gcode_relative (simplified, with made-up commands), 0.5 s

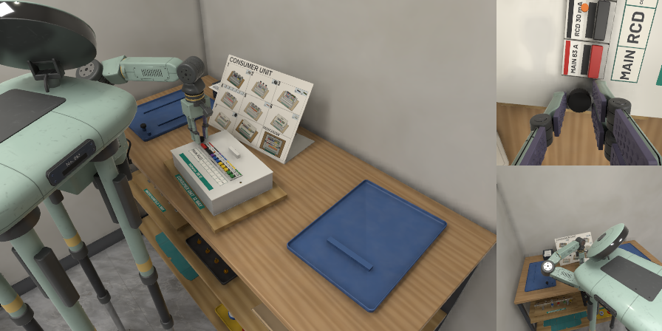R 525 -143 120, 0 0 -100, -87 49 0, 27. Base. Camera -383 -712 829, 71 31 -63, 37 -93 -4

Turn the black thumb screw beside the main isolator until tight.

G91 G1 X0.4 Y0.4 Z0.2 A-0.1 B0.1 C-54.4 S15.2
